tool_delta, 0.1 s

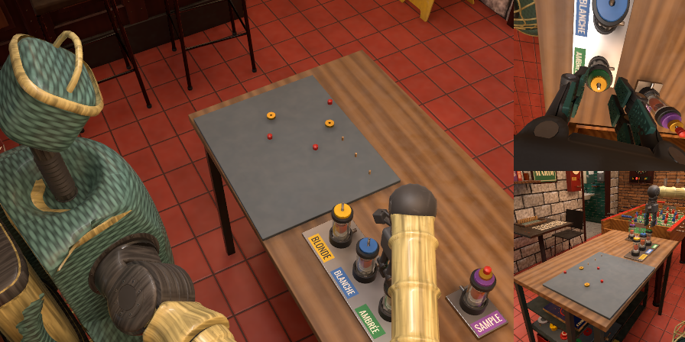R 224 1095 637, 1 100 0, 95 -1 30, 42. Base. Camera 2124, -6 76 65, 100 7 0

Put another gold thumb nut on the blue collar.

R524505479500500493500 B500500500
